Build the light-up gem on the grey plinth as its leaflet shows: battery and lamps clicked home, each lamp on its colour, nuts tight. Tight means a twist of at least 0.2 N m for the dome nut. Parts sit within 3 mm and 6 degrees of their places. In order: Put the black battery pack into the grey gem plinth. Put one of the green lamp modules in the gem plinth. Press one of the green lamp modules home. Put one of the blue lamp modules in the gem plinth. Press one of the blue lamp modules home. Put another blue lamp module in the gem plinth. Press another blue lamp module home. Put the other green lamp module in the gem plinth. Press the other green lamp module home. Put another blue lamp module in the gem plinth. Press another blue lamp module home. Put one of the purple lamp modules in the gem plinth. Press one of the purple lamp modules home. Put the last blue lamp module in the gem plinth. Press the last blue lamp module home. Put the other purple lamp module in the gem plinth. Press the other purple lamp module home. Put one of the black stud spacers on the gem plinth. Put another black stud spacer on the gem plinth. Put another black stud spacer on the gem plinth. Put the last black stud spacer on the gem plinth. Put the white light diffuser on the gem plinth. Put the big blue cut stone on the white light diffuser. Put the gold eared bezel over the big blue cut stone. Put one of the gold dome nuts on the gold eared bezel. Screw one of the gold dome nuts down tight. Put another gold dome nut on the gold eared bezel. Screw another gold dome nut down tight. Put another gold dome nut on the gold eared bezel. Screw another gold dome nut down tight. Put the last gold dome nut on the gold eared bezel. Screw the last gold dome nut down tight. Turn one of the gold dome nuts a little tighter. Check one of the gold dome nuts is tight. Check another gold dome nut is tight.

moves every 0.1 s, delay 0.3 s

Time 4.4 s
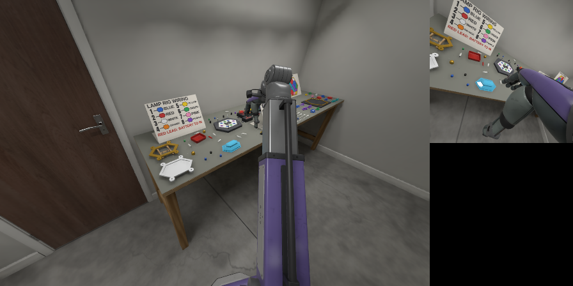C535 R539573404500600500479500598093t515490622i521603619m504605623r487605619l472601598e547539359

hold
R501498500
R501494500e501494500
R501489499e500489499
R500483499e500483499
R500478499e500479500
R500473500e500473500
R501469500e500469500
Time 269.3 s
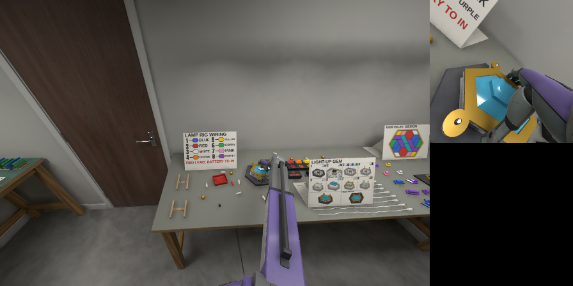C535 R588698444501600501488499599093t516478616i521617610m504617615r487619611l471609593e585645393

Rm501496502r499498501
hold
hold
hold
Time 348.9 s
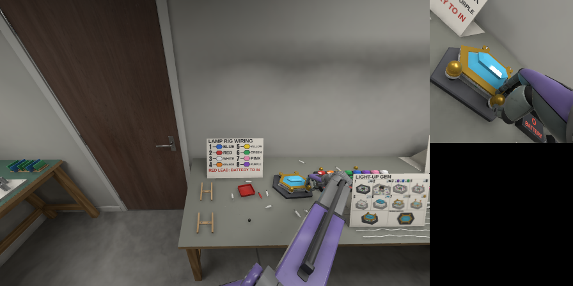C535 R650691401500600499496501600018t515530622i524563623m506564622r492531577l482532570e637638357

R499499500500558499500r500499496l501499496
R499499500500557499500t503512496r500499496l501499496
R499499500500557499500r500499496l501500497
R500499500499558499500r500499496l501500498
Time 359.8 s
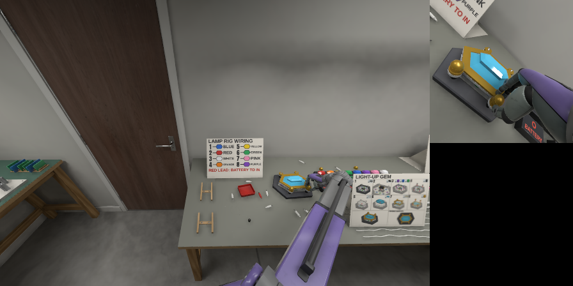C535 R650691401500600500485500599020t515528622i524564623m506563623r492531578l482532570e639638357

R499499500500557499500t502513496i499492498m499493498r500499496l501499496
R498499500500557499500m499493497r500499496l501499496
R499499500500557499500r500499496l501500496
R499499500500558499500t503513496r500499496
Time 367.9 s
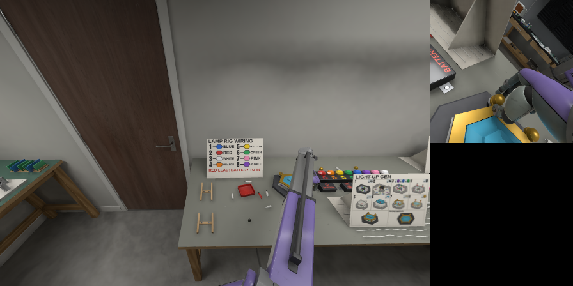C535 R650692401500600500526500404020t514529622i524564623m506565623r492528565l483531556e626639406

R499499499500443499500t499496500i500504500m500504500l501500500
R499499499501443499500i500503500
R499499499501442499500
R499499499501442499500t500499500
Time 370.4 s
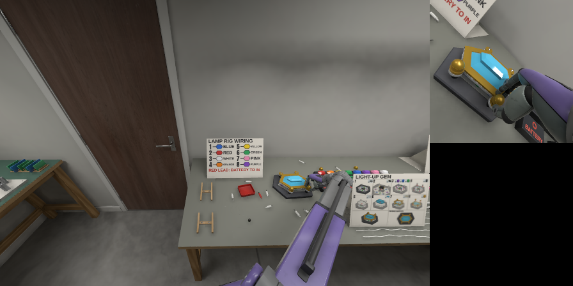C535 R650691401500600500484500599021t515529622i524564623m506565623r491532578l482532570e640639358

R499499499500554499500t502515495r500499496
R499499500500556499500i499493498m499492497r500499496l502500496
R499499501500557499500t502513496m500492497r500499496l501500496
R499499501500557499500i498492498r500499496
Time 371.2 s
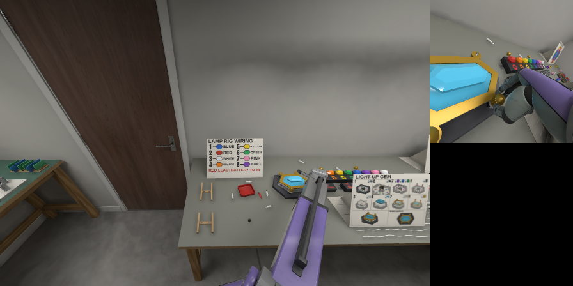C535 R650692401499600500582501557017t514531621i524563623m506564622r492529571l483531562e616638361

R500498500499558500500
R500498500499558500500r500500496l500500498
R500499500499558500500
R500499500499558500500
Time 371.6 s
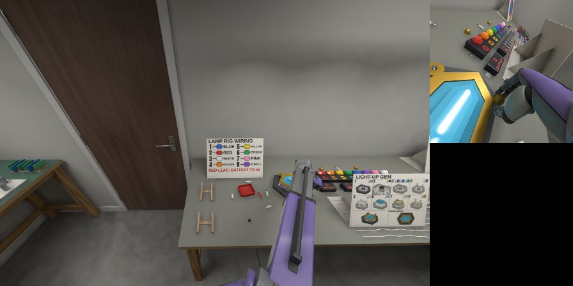C535 R650692401500600501599501484017t514531621i524563623m506564622r492528567l483531558e609639378

R500499500499558500500
R500498500499554500500r500501498
R500498500499537501500
hold
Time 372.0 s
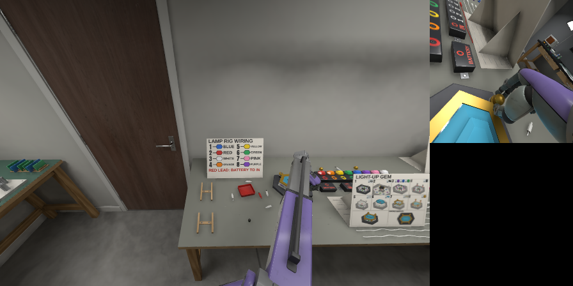C535 R650692401501600501561501420017t514531621i524563623m506564622r492528565l483531556e615639397

hold
Rt504511497i499494499m500494498
Rt504508497i499495499m500495498
hold
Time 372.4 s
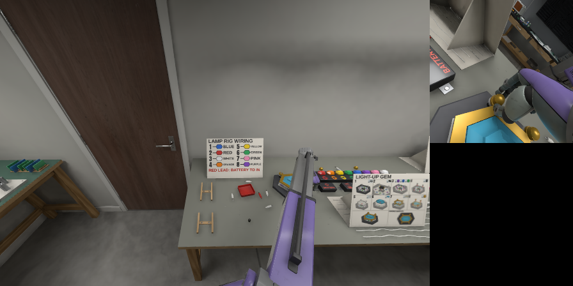C535 R650692401501600500523500403017t513531621i524563623m506564623r492529564l483531556e626639406

hold
R500498499
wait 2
R500498499500498500500t501505499i499498499m500498499r500500499
R500498499500492500500t500501500i500501500m500501500r500500501
R500498499500475500500t500499500r499500500
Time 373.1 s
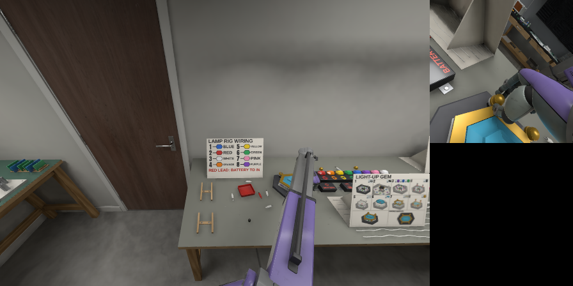C535 R650692401500600500523500403018t515531621i524563623m506564623r492529564l483531556e627639406

R499498499500457500500i500501500r500500499
R499498499500446499500t500499500i500501500m500501500r500500499
R498498499500443499500i500502500
R499499499500442499500t500498499i500503500m500503500
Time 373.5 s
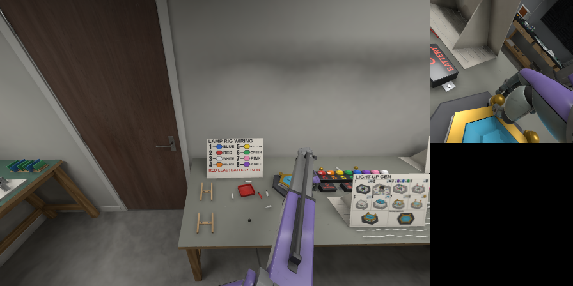C535 R650691401500600500535500406020t515530622i524564623m506566623r492529565l483531556e624639405

R499499498500442499500
R499500498501443499500t500498500i500502500m500502500r500500503l500500502
R499499498501442500500
R499499499501442500500i500501500m500501500l500499504
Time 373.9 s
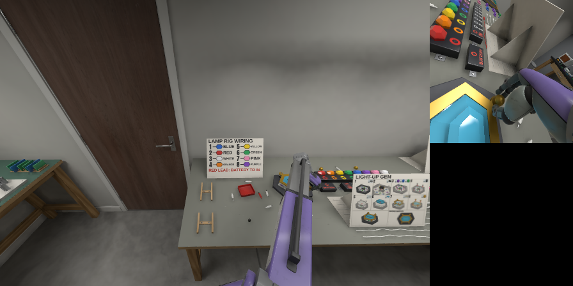C535 R650691401500600499589500454023t515528622i524566623m506567623r492529565l483531556e611638389

R499499499501443500500r499500503l500500508
R500499499501443500500i500501500r499500503l500500506
R501499499501443500500r499500503
R501499499502443500500r500501503l500502507
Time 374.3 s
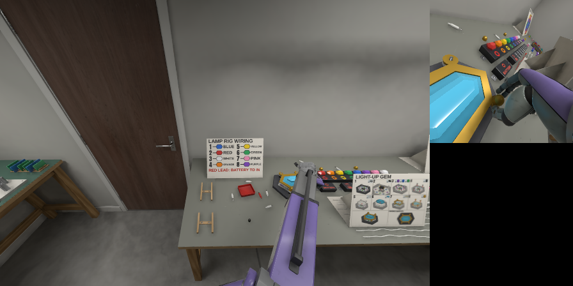C535 R650691401500600499596501529027t515526621i524568623m506569623r492529567l483531558e610638370

R500499499502443501500m501500500r500501503
R500499499501443501500r500501503
R500498500501445501500r500501503
R500498500501463501500l500501502
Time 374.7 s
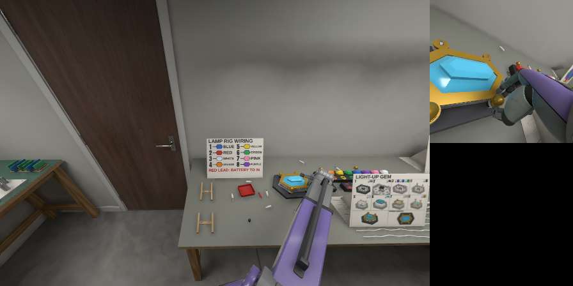C535 R650691401501600498550501586028t515526622i524569623m506569623r492529573l482531565e622638358

R500499500501483501500
hold
Rl500500501
hold
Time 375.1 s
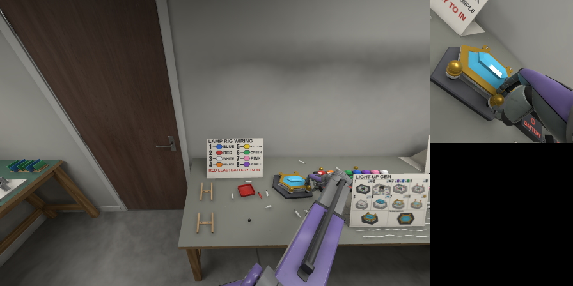C535 R650691401502600499490501599028t515526622i524569623m507569623r492531577l482532569e639638357

hold
hold
R499500500
hold
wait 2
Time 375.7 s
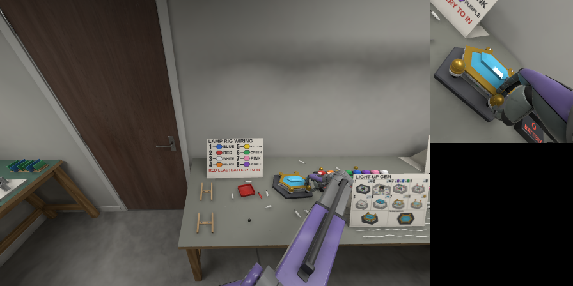C535 R650691401501600500482500598028t515526622i524569623m507569623r492531578l481532570e640638358

R499499500500501500500t500503500i500498500m500496500
Rt500504500i500495500m500495500
R499499499500501500500i500491500m500495500
Rt500504500i500496500m500495500
R500499499500502500500t500499500i500496500m500499500
R500500500500507500500t501504499i499499500m499497499l501500500
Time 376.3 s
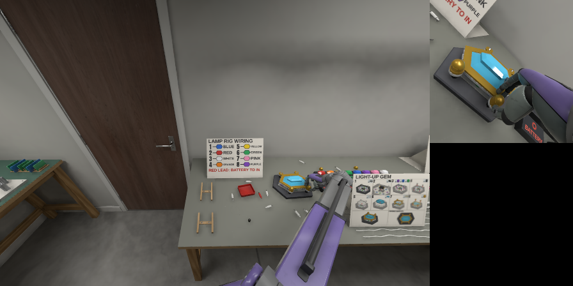C535 R650691401501600500483500599024t515528622i524567623m507566623r492531578l481532570e640638358

R499500500500525500500t501510497i499496499m499494497r500499496l501500497
R499500499500543500500t501513496i498495499m499493497l502499496
R499499499501554500500t501510497m500496498r500499496
R499499500501557499500t503510496i499493498m500496498r500499496l502500496
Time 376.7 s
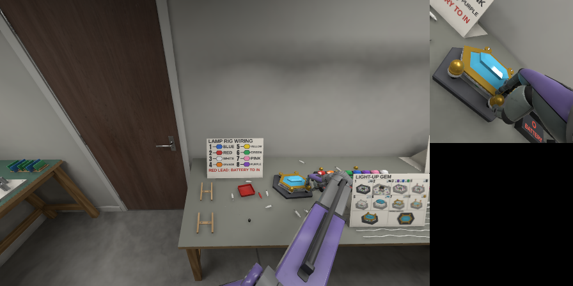C535 R650691401500600500487500599020t515529622i524563623m507565623r492531578l482532570e639638357

R499498500500557499500t503511497i499491498m500494498r500499496l502500496
R498498501500557499500t503512496r500499496
R499498501500557499500r500499496l501499496
R499498501500558498500r500499496l500499496
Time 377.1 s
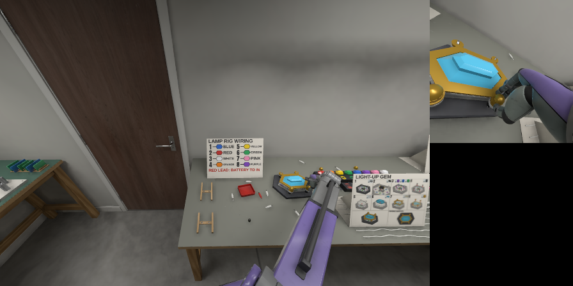C535 R650692401499600499539501592018t514531621i524565623m506563622r492530574l483531566e624639357

R499498501500558498500r500499496
R499498501500558499500r500499496l500500498
R500498501499558500500
R500498501499558500500r500500497l500501498
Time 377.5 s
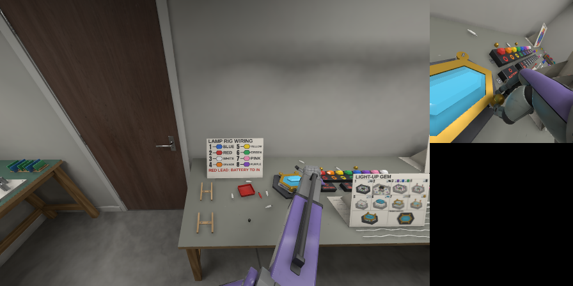C535 R650692401499600500595501531017t514531621i524564623m506563622r492529569l484530560e611639369

R500498500499558500500
R500498500499557500500
R500498500499557500500t504512496r499501498
R500498500499554500500
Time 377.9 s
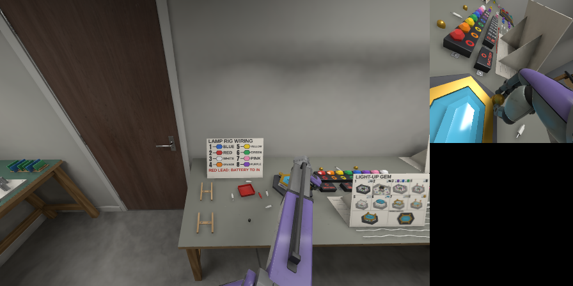C535 R650692401500600501590501456017t514531621i524564623m506563622r492528566l483531558e611639388

R500498500499536501500
R500498500499517501500
hold
hold
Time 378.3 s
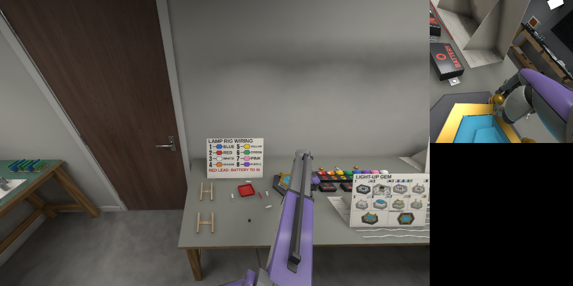C535 R650692401501600501537500407017t514531621i524564623m506563622r492529564l483531556e622639404

Rt504507498i498493498m500497499
R500498499500498500500t502504499i499497499m500499499r500500499
R500498499500496500500t500501500i501500500m500499500r501500500
R500498499500484500500t499500500i501500500m500501500r499500500
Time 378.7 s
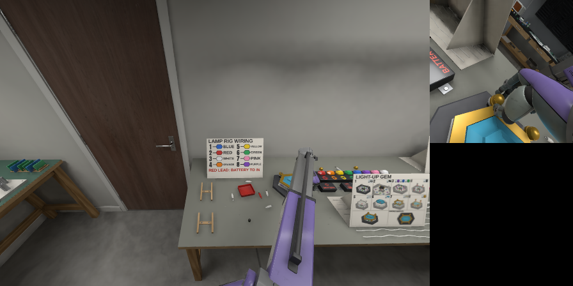C535 R650692401501600500523499403017t514531621i524564623m506563622r492529564l483531556e626639406

R500499500500465500500t500500499i500501500r499500500
R499499499500450500500t500499500m500501500
R499499499500444500500i500502500m500501500
R499499499500443500500t500497500i500503500m500503499
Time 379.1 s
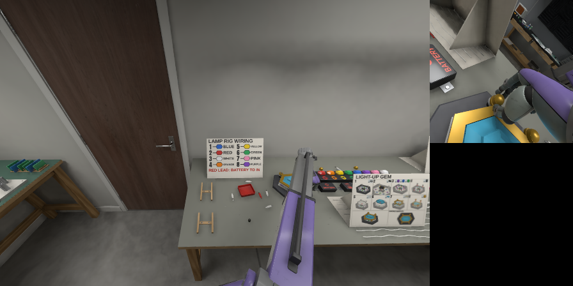C535 R650691401500600500530499405020t514530622i525565623m506564623r492529564l483531556e625639405

R499499499500442500500t500497499i500503500r500500499
R499499499501442499500t500498500i500503500r500500501l500500502
R499499499501442499500t501499500m500502500r500501506l500500506
R499499499501443500500t501500501m500501501l500500509
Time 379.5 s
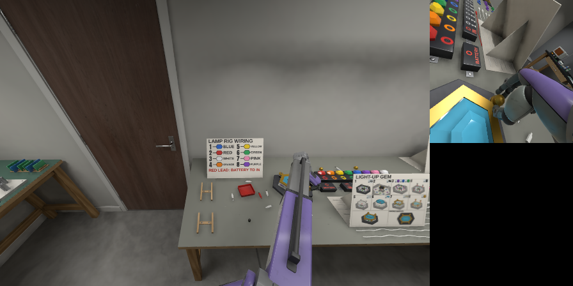C535 R650691401499600499584500446024t514528622i524567623m506566623r492529565l483531556e612639392

R499499499501443500500l500501510
R500499498502443500500r500501503l500501505
R500499498502443500500r500501503l500502504
R500499499501443500500r500501503l500501502
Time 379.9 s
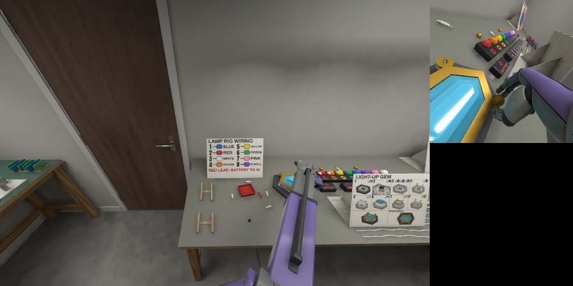C535 R650692401500600498598501519029t514526621i524570623m506569622r492529570l482531561e610638373

R501499499501443500500r500501503l500501502
R501498500501443501500r500501503l500500502
R501498500501443501500
R500498500502454501500l501500503
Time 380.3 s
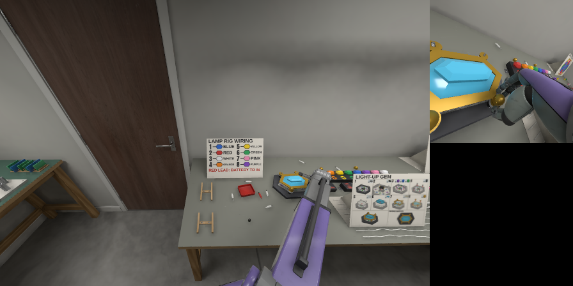C535 R650692401501600498558501581029t515526622i524570623m506569623r492531575l482532567e620638359

R500499500502474502500
R499499500501491502500
hold
hold
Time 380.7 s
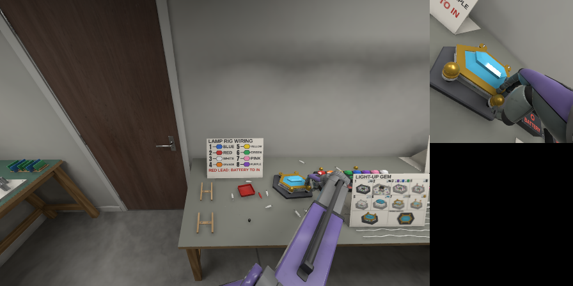C535 R650691401502600499490501600028t515526622i524570623m506569623r492531577l482532569e637638357

Rt500502500i499498500m500498500
R499500499500501500500t500505500i499495500m501495500
Rm501495500
R499499500500501500500t500504500i500495500m500495500
R499499500500502500500t500499500i500495500m500495500
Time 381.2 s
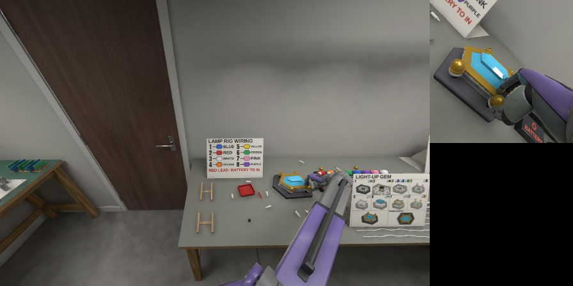C535 R650691401500600500483500598028t515526622i524570623m506569623r492532578l482532570e640639358

R499499500500507500500t501503499i500498500m500498499
R499499499500525500500t501510497i500497499m500496498r500499497l500500498
R500499499500543500500t502516495i499495499m499494497r500499496l501499496
R499499499500554500500t502516495i499494498m499493497
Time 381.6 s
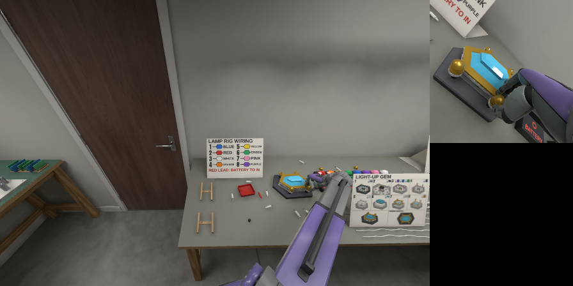C535 R650691401500600500484500599020t514528622i524564623m506564624r492532578l482532570e639639357

R499499500500557499500t503515495i499492498m499492497r500499496l502499496
R498499501500557499500m500492497r500499496l502500496
R498498501500557499500r500499496l501500496
R499498501500557499500r500499496l501499496
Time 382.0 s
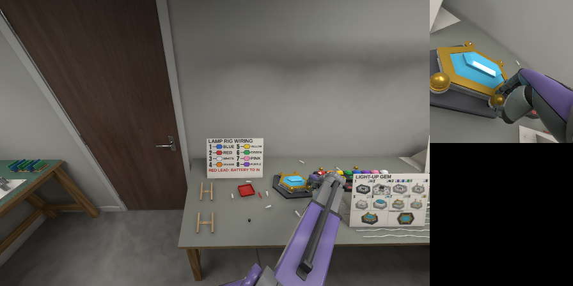C535 R650692401500600499522501598018t514531622i524564623m506563623r492531576l482532568e628639356

R499499501500558498500r500499496l500499496
R499499501500558498500r500499496l500500496
R499498501500558499500r500499496
R500498501500558499500r500499496l500501498
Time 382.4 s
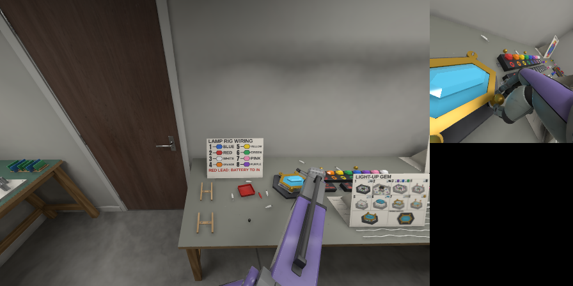C535 R650692401499600500587501549017t514531621i524564623m506563623r492530571l483531562e613638365

R500499501499558500500
R500499500499558500500i498492498r500500497
R500499500499558500500
R500499500499557500500
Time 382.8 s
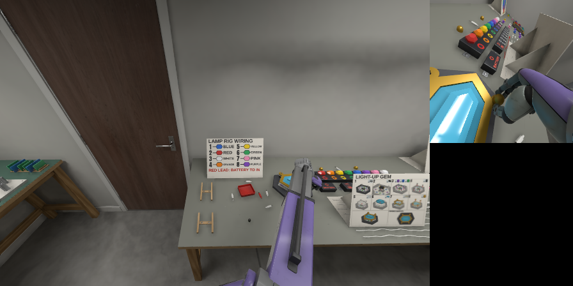C535 R650692401500600501597500475017t514531622i524564623m506563623r492528567l483531558e609639383

R500498500499554501500
R500498500499537501500
R500498500499517501500
R500498499
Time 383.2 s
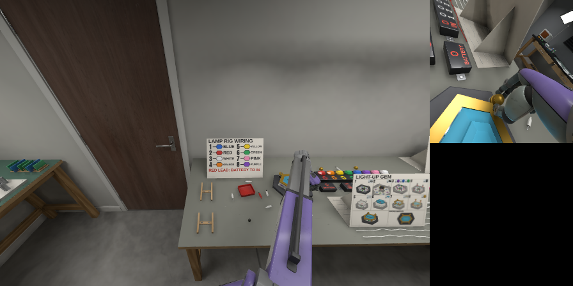C535 R650692401501600501553500415017t514531622i524564623m506563623r492528565l483531557e619639401

Rt504512496i499493498m500493497r499501498l501500500
Rt504510497i499494499m500495498
hold
Rt502508498i499495499m500496499r500500499
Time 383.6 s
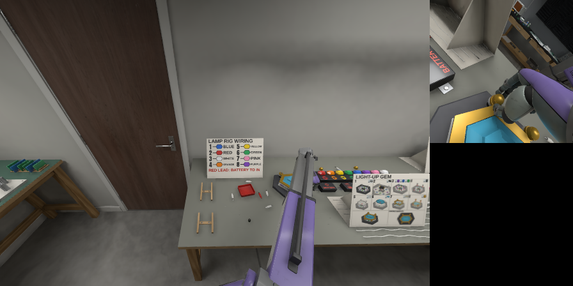C535 R650692401500600500523500403017t514531621i524564623m506563623r492528565l483531557e626639406

R500499499500498500500t500503499i500498499m500499499
R500499499500492500500t499500500i500500499m500501500r500499500l500500501
R500499499500474500500t500499500i500501500r499500500l500500501
R500499499500457500500i500501500m500501500r499500500l500500501
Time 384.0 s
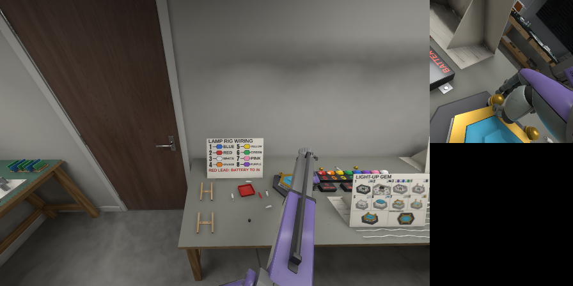C535 R650692401500600500523500403018t515530622i524564623m507563623r492529564l483531556e626639406

R499499499500446499500t500499500i500501500m500501500r500501500l501500500
R499499500500443499500t499497500i500503500m500503500r500500499l501500500
R498499500500442499500t499497499i500502500
R498499499500442499500t499497499
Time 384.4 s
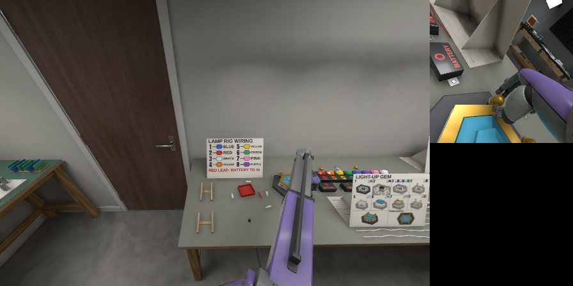C535 R650691401500600500550500414021t515529622i524566623m506565623r492528565l483531557e620639402

R499499498501442499500t500499500i500501500m500502500r500500503l500499504
R499499498501443500500r500501506l500500504
R499499499501443500500t501500501l500501507
R499499499501443500500i500501500l500500505
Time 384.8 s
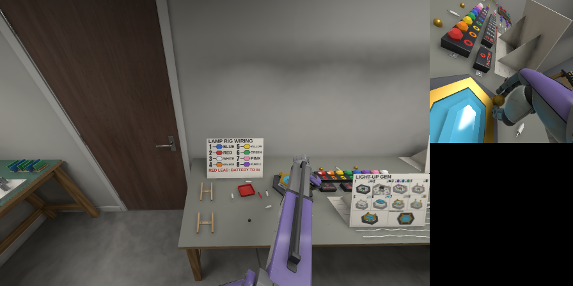C535 R650691401500600499596500472027t514526621i524568623m506568623r492529565l483531557e610639385

R500499499501443500500r499502505l500501508
R501499499501443500500r499502505
R501498499502443500500l500501506
R501498499502443501500r500501502
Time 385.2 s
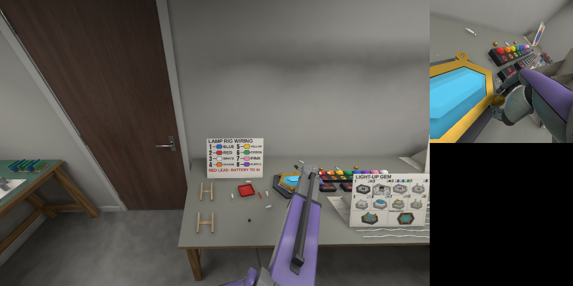C535 R650692401500600498589501546029t515525622i524569623m506569623r492529571l483531563e612638366

R500498500501442501500r500500502
R500499501501445501500l500501502
R500499500502463501500
hold
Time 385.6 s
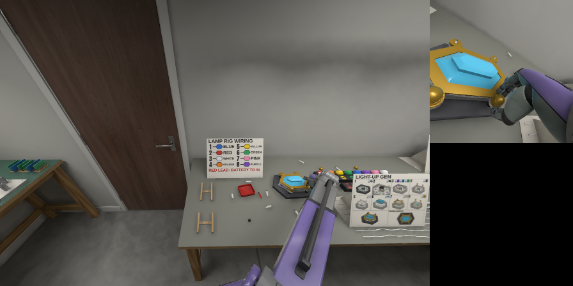C535 R650692401501600498542501591029t515525622i524569623m506569623r491532576l482532569e626638356

hold
R499499500
hold
Rt500504500i500498500m500496500
